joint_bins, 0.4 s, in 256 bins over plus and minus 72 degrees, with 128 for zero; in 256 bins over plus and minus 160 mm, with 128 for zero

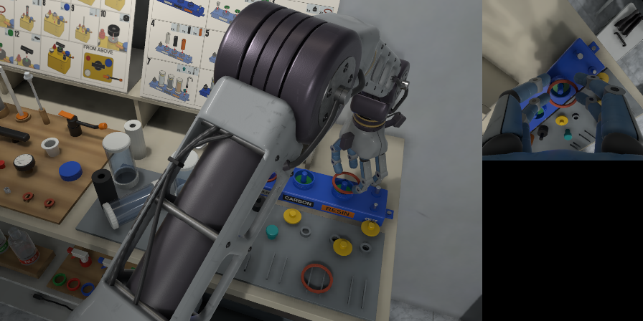R joints 18 48 77 -2 52 118, 938 -212 89, 3 -4 -100, -70 -71 1, 36, tips 18 -26 147, 18 26 146, -18 30 148, -18 -29 147. Torso joints 391. Camera 287 -162 748, 66 21 -72, 32 -95 2

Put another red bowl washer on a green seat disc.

128 131 127 128 127 129 73 128 128 128 128 128 128 128 126 127 128 130 128 128
